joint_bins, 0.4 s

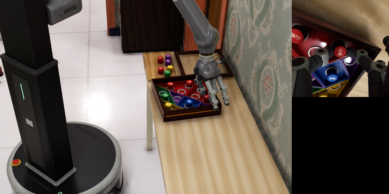R joints 45 81 -29 68 29 40 18, 354 -608 736, -5 -14 -99, -35 -93 15, 23, tips 0 -25 176, 30 95 176, 0 22 178, -30 96 176. Torso joints 871. Base. Camera -956 -1279 1814, 63 49 -60, 61 -79 0

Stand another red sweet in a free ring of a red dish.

128 130 128 126 128 128 129 15 128 128 128 128 128 128 128 128 128 128 128 128 128 128 128 128
